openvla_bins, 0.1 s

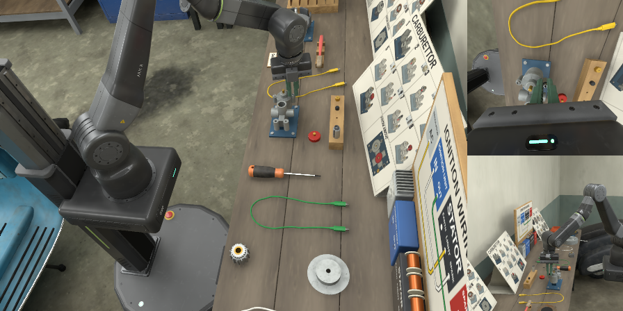R 179 -195 1149, 17 60 78, 98 -11 -14, 8. Base. Camera 1732, -18 -60 -78

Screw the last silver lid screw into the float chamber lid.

129 128 128 134 149 156 0 128 128 128
